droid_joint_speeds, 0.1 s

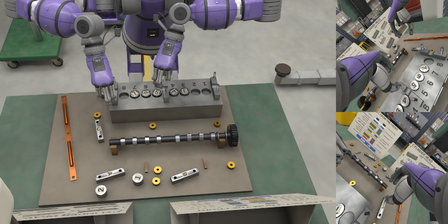R joints 150 57 -108 121 81 -67 56, 492 -166 206, 0 0 -100, 98 20 0, 44, tips 15 18 124, 24 76 125, 7 76 125, -10 40 66. L joints 139 38 -93 130 77 -73 70, 418 14 196, 0 0 -100, -89 46 0, 44, tips 15 -17 124, 24 -76 125, 6 -76 125, -10 -40 66. Torso joints 428. Base. Camera 1260 -48 1001, -65 6 -76, 8 100 1

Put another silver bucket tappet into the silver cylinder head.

[-0.01, 0.30, -0.02, -0.45, 0.24, 0.07, -0.93, 0.54, 0.000, 0.000, 0.000, 0.000, 0.000, 0.000, 0.000, 0.000, 0.000, 0.000, 0.000, 0.000, -0.04, -0.63, 0.10, 0.01, -0.20, -0.04, 0.42, 0.54, 0.000, 0.000, 0.000, 0.000, 0.000, 0.000, 0.000, 0.000, 0.000, 0.000, 0.000, 0.000, 0.001, 0.000, 0.000, 0.00]
